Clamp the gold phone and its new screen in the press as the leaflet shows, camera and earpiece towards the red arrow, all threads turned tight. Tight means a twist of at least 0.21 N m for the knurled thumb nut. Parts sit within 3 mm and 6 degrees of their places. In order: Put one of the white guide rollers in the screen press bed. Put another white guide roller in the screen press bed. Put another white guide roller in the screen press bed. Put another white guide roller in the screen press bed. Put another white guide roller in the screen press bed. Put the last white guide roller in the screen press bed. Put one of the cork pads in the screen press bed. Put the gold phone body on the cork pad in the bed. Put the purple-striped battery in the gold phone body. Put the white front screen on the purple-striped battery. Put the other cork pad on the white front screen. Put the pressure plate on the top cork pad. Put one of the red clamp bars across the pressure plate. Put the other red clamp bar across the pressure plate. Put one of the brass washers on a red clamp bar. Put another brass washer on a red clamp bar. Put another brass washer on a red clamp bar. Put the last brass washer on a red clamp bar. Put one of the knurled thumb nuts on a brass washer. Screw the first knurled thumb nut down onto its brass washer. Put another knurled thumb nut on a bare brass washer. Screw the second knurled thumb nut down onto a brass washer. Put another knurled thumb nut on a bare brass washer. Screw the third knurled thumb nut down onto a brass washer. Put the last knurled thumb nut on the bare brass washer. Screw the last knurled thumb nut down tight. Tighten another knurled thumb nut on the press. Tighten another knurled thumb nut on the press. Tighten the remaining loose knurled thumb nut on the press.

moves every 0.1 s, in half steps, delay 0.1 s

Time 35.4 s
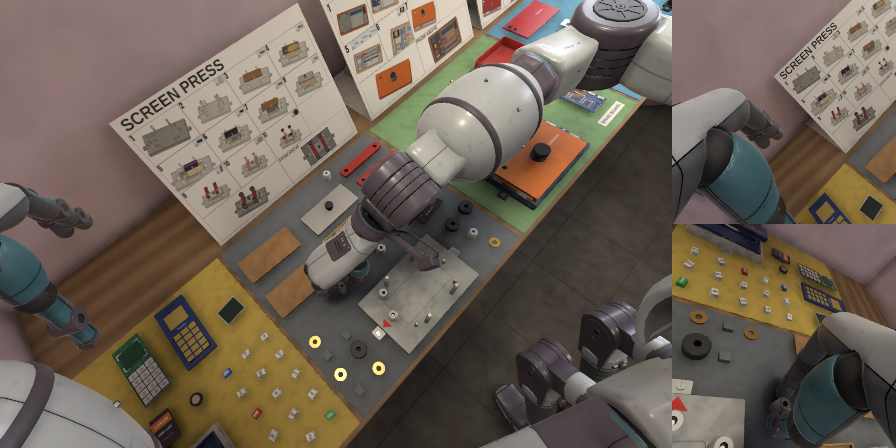C561 R485656303500600501406500466005t522539654i524575656m509554592e599601385 L421580283500600500543500409119t521514652i530370654m506370654e479613211

Rt500507498i501492497m500500497
Rt501510497i502490497m500499496
hold
Rm500500496
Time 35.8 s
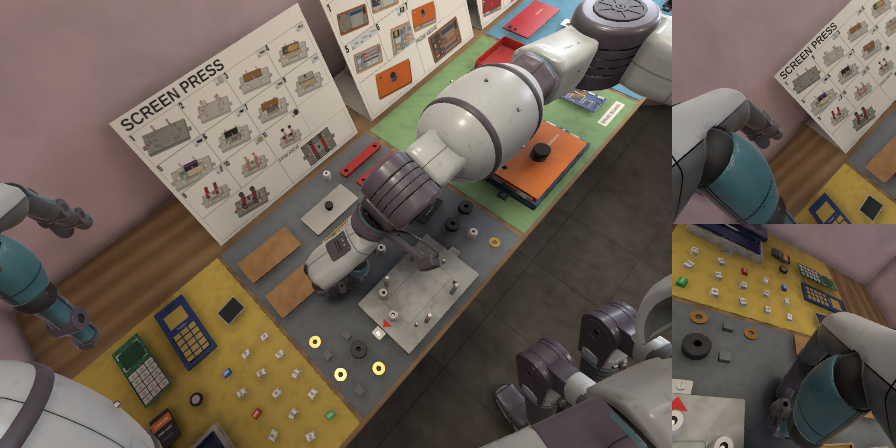C561 R485656303500600501406500466004t522540653i524573655m509554590e599601385 L421580283500600500543500409119t521514652i530370654m506370654e479613211

Rm500500496
Ri501490497m500500496
R500496500m500500496
R500480500500498500500e498480500
